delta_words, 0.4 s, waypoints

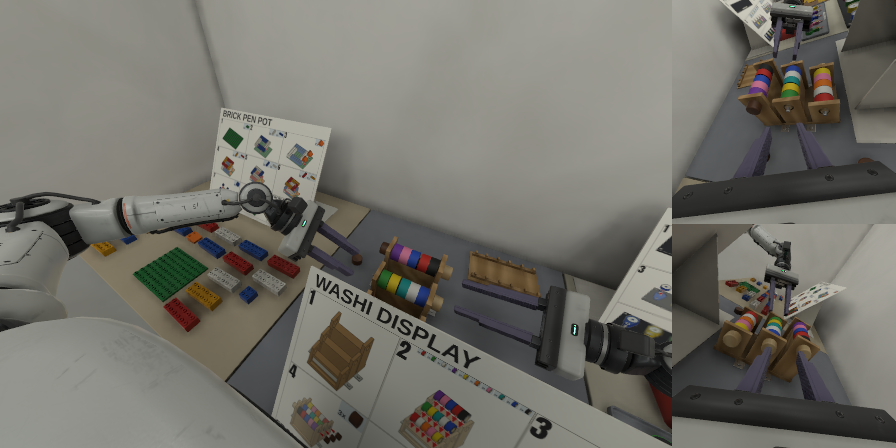R 264 406 259, -75 27 60, 49 -39 78, 47. L 34 412 363, 76 64 -7, -29 24 -93, 47. Base. Camera 515, 0 63 77, 100 0 0

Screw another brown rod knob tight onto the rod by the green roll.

R left 23 down 18 near 16 tipaway 26 cw 1 tipright 18 L left 27 down 12 near 29 tipnear 23 ccw 21 tipleft 21 B500500500
